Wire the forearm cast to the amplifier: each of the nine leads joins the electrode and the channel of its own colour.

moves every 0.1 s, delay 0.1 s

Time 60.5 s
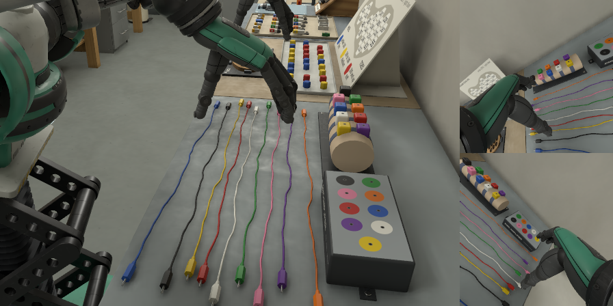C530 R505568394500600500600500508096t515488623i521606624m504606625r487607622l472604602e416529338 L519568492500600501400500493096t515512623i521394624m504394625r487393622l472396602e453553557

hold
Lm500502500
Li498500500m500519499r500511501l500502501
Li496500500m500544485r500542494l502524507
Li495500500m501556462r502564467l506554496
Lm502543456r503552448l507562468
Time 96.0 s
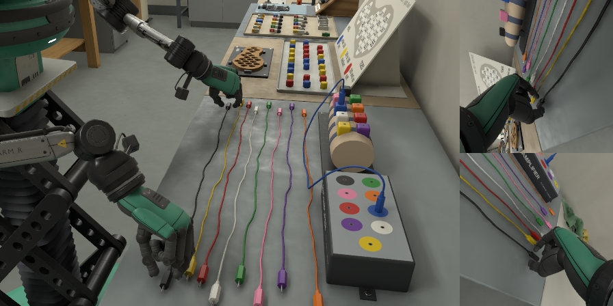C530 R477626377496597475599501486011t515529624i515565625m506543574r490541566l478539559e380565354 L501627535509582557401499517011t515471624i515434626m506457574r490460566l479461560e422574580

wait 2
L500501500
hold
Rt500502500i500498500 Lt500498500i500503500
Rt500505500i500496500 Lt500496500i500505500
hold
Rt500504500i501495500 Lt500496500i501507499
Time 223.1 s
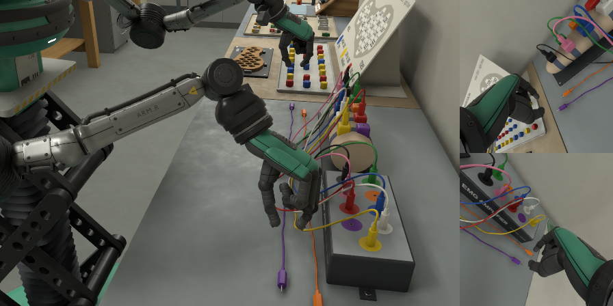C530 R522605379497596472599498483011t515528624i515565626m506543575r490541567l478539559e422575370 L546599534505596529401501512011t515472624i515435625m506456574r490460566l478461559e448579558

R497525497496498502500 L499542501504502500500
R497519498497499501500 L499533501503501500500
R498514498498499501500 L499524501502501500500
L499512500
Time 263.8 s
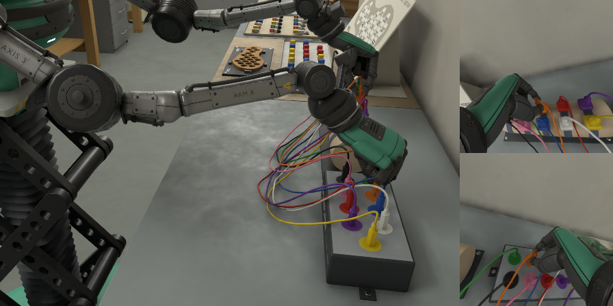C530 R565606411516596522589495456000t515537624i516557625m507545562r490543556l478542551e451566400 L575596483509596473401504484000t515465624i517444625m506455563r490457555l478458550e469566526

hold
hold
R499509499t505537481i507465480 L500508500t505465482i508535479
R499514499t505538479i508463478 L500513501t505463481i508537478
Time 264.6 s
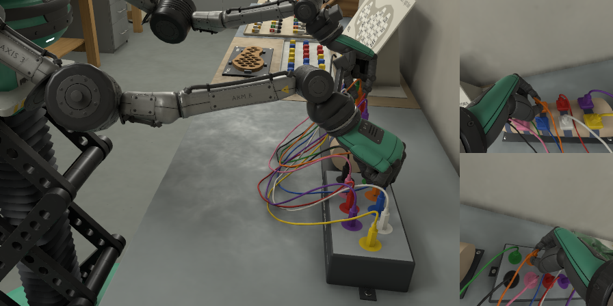C530 R565607411517596522590495456000t515538624i516558625m507545562r490543556l478542551e451567400 L574598483510596472401505484000t515464623i516444625m506455563r490457555l478458550e469566526

L501518502
R499521497
hold
hold
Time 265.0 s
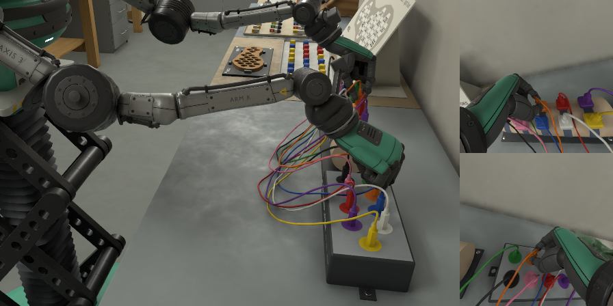C530 R564607411518596522590494456000t515538624i516558625m507545562r490543556l478542550e450567400 L574598483510596472402506484000t516463623i517443626m506455563r490457555l478458550e469567526

hold
hold
R500508499 L501508501
R500501500 L500501500t505465482r500500501
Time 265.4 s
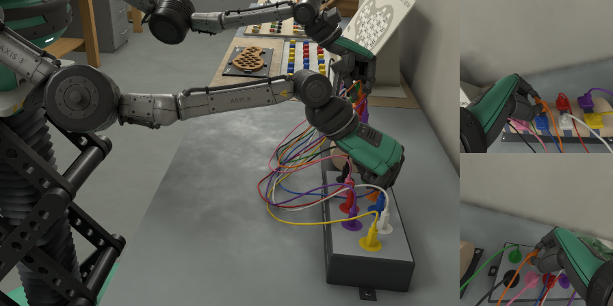C530 R564608411517596522590494456000t515538624i516558626m507545562r490543555l478542550e450567400 L574598483510596472402506484000t516463623i517443626m506455563r490457555l478458550e469567526

R501500500t504527487i506471485m500500502r500499502l500499501 L500500500t503473488i505530485m500500502r500501502l500501501
R500500500t502508497i502490496m499499507r500499504l501499503 Lt501492497i501510495m500500505r500501503l501501503
Rt501494501i499504500m499499510r500498508l501498507 Lt500505501i499495500m500502508r500503507l501502507
Rt501492501i499506500l501499505 Lt500507501i499492500m500501509r500502509l500502505
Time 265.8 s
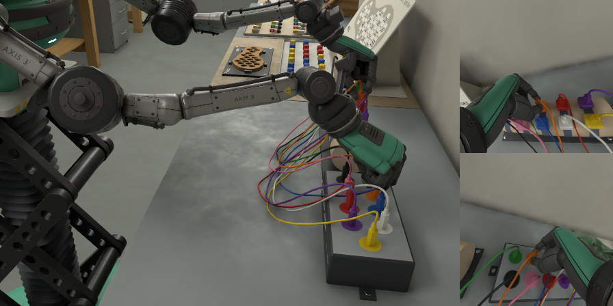C530 R565608411515596522590496456000t514537624i516559625m506544567r490542558l478541552e451567400 L574598483509596473401504484000t515464623i516442625m506455566r490458558l479459552e469567526

Rt501491501i499506500m500500505l500499503 L500500501t500507501i499493500r500501508l500501504
R499501499t501495500r501500504l500500502 Lt500506501i499495500m500500502r499499506l500500504
Ri500501500m500500502r501500505 Lt500505500i500499500m500500502r499500504l501500504
R499499499t500501500r501500506 L500498499t499504500m500500501l501500505
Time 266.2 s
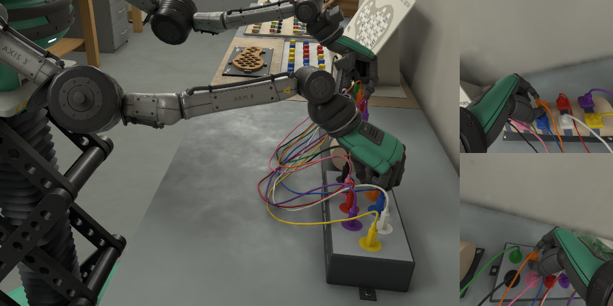C530 R565608411515596522590496456010t515529625i515564625m506544573r490540564l478539557e451567400 L574598484508596473401504483009t516469624i515436625m506456573r490460566l478461558e469567526

R500491498500500500500l500500502 L499491500t499504500i500501500
R500481498r500500503l501499502 L499481501500501500500
R500469497499499500500 L499469502501501500500r501500499l501500500
R499461498r499500498 L500461502502501500500t500501500r501500498l500500499
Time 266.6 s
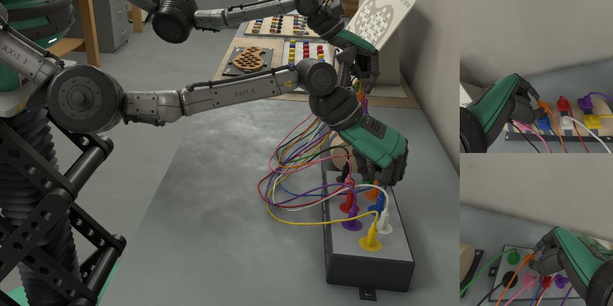C530 R564603410515596522590496456009t515530625i515564625m506544574r491540570l479539560e451567399 L574593484508596473401504484012t515473624i515436625m506457574r489460569l479461562e469566526

R499453497498499501500r499500497 L500452503502501500500t500498500l500500498
R496449496498498501500t500497500i500502500 L497450506502502500500t500501500i500496500r500500498
R482456489496497502500t500492500i500508500r500500498e498493482 L486459515504504501500t500507500i500490500l500500498
R467467481494495503500t500486500i500513500e487505472 L474474524507505501500t500513500i500485500l500500499
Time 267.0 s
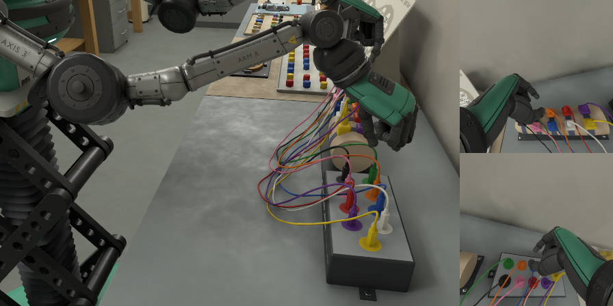C530 R563585409514597520591496458011t515529625i515565625m506544574r490540567l479539560e453562397 L574575486508597476401504486013t515473624i515434625m506456574r490460567l479461560e473560527

R456478476493495504500t500487500i500513500 L465487530509505501500e489514533
R452484475492494504500 L461494532509506501500
R451487474492494504500 L460498533509506501500
R450487474492494504500 L460499534509506501500
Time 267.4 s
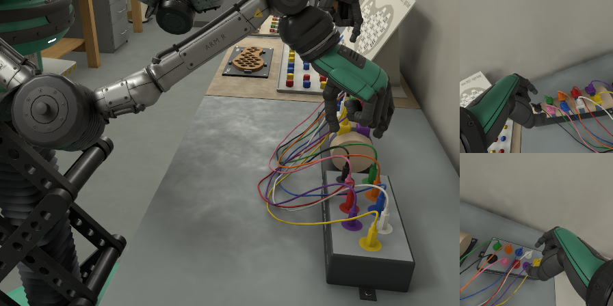C530 R548576400509599512593495463031t515516625i515578625m506544575r490540566l479539560e446566385 L562570496506599485400505492031t515485624i515421625m506456574r490460566l479461560e469564538

R450487474492494504500 L460498533509506502500
R451487474492494504500 L460497533510506502500
R453488475493494504500 L462498531509506502500
R456489477494494504500 L464499529508506501500
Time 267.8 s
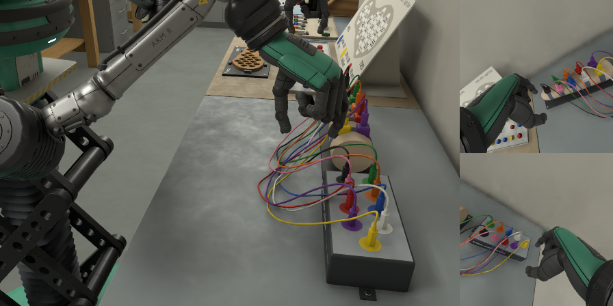C530 R526570388504600499596496472032t515514625i515579625m506544575r490540566l479539560e434569373 L544568511504600499400504502032t515486624i515420625m506456574r490460566l479461560e462568552

R462490480494495504500 L470499526507505501500
R470492484494496503500 L476499520507504501500
R481495490492495504500 L485500512509505502500
R491499496491493505500 L492500505511507502500
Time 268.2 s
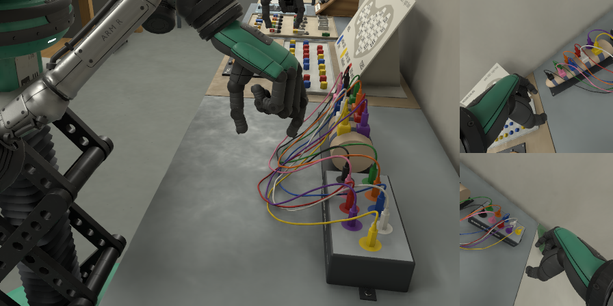C530 R512567381501600491598497479032t515514625i515579625m506544575r490540566l479539560e424568365 L533568521504600509400503509032t515486624i515420625m506456574r490460566l479461560e454570562

R498500499493494504500 L498500501508505502500
L500501500504502501500
hold
hold
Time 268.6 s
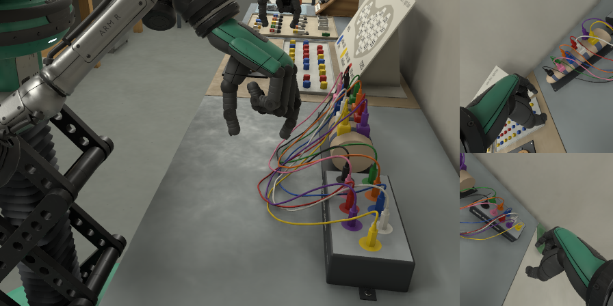C530 R511567380497599483599500486032t515514625i515579625m506544575r490540566l479539560e424567363 L532568522503598518401500515032t515486624i515420625m506456574r490460566l479461560e455568563

hold
hold
hold
hold
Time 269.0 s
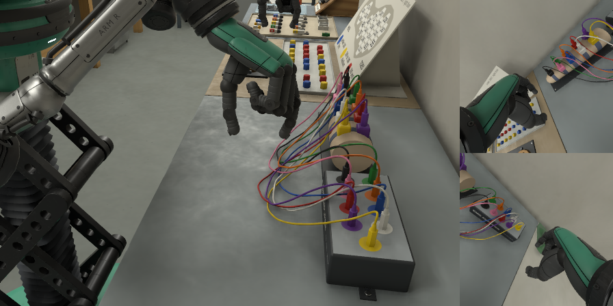C530 R511567380498599483599500485032t515514625i515579625m506544575r490540566l479539560e424566363 L532568522503598518401500515032t515486624i515420625m506456574r490460566l479461560e455568563

hold
hold
hold
hold
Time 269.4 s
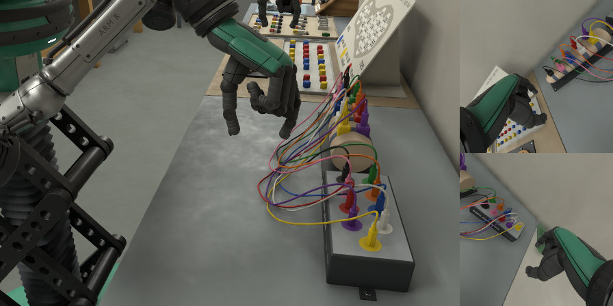C530 R511567380498599483599500485032t515514625i515579625m506544575r490540566l479539560e424566363 L532568522503598518401500515032t515486624i515420625m506456574r490460566l479461560e455568563

hold
hold
hold
hold
hold
hold
hold
hold
R500499500
done
